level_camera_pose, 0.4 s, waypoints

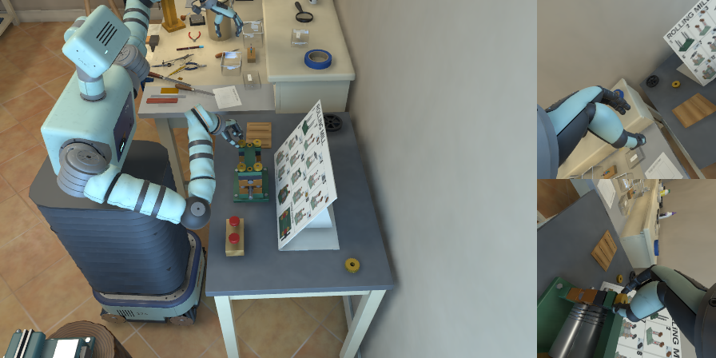R -97 949 995, 49 85 -18, 35 -1 94, 10, tips 14 23 104, 14 54 104, 5 38 53. L -139 731 1310, 0 100 0, -99 0 -14, 48, tips 13 -9 104, 17 -69 106, 4 -70 105. Base. Camera 1113, 0 75 66, 100 0 0
R476737499549585482535499594010t500500500i500500500m500500500 L465683577500600500401500486048t500500500i500500500m500500500 B500500500

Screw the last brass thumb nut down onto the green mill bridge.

R477737499549585481536500593000t503534486i505466482 L466683578500600501401500486048
